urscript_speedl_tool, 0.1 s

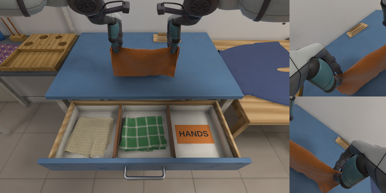R 113 315 523, 1 100 1, -5 -1 100, 1, tips 22 48 152, 29 70 154, 6 69 153. L -115 314 525, 1 100 1, -7 1 -100, 1, tips 22 -47 152, 31 -69 154, 6 -69 153. Base. Head 0 50. Camera 599, 0 77 64, 100 0 0

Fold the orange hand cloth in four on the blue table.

speedl(in_tool([0.014, -0.229, -0.025, 0.06, 0.00, -0.02]), a=5) # right
rq_move(255) # right
set_thumb([0.000, 0.000, 0.000]) # right
set_index([0.000, 0.000, 0.000]) # right
set_middle([0.000, 0.000, 0.000]) # right
speedl(in_tool([0.012, 0.236, -0.030, 0.00, 0.00, 0.00]), a=5) # left
rq_move(255) # left
set_thumb([0.000, 0.000, 0.000]) # left
set_index([0.000, 0.000, 0.000]) # left
set_middle([0.000, 0.000, 0.000]) # left
set_base([0.000, 0.000, 0.00])
set_head([0.00, 0.00])
